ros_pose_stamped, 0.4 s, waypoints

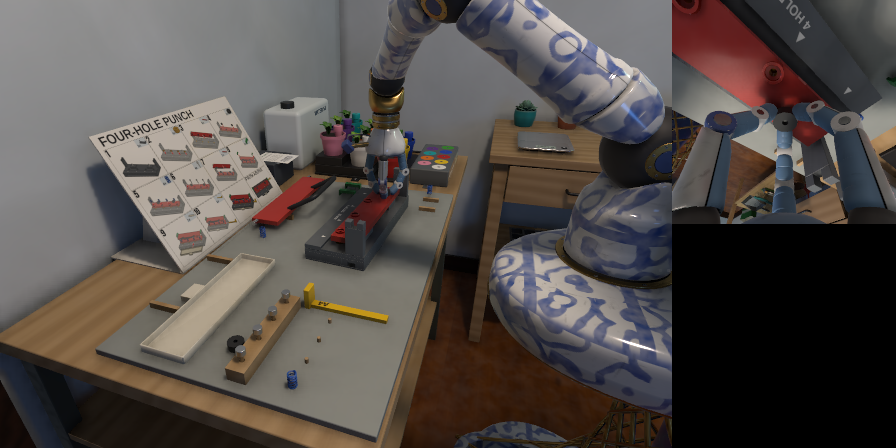R 473 -236 83, -1 1 -100, 14 -99 -1, 19, tips 0 -17 146, 15 10 146, -15 10 146. Base. Camera 262 647 453, 32 -83 -45, -94 -34 -3
pose: {position: {x: 0.4735, y: -0.2357, z: 0.0827}, orientation: {x: -0.997, y: -0.072, z: 0.005, w: 0.003}}
gripper: {position: 0.0192}
thumb: {thumb_x: 0.0000, thumb_y: -0.0165, thumb_z: 0.1463}
index: {index_x: 0.0153, index_y: 0.0098, index_z: 0.1463}
middle: {middle_x: -0.0154, middle_y: 0.0097, middle_z: 0.1463}
base: {forward: 0.0000, left: 0.0000, turn_left: 0.000}

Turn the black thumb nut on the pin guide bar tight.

pose: {position: {x: 0.4743, y: -0.2358, z: 0.0838}, orientation: {x: -0.938, y: 0.348, z: 0.004, w: 0.001}}
gripper: {position: 0.0043}
thumb: {thumb_x: 0.0000, thumb_y: -0.0046, thumb_z: 0.1404}
index: {index_x: -0.0010, index_y: 0.0023, index_z: 0.1379}
middle: {middle_x: -0.0003, middle_y: -0.0005, middle_z: 0.1374}
